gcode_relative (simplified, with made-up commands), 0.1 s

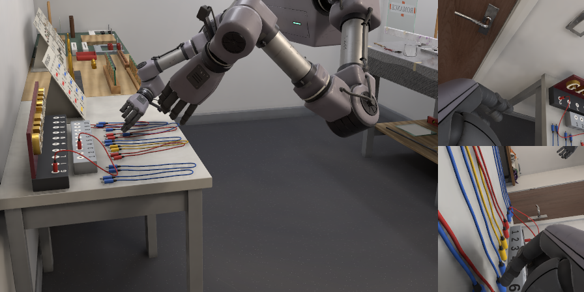R 392 -551 35, 73 0 -69, 24 94 25, 10, tips 16 29 124, 22 64 126, 5 44 74, -11 40 66, -27 38 59. L 497 250 368, -33 -83 -46, -84 3 55, 96, tips 15 12 123, 26 -105 124, 5 -106 125, -16 -106 122, -40 -102 103. Base. Camera 961 1306 648, -43 -84 -34, -89 46 0

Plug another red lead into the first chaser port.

T1 G91 G1 X11.1 Y2.5 Z0.7 A0.0 B0.0 C0.0 S10.3
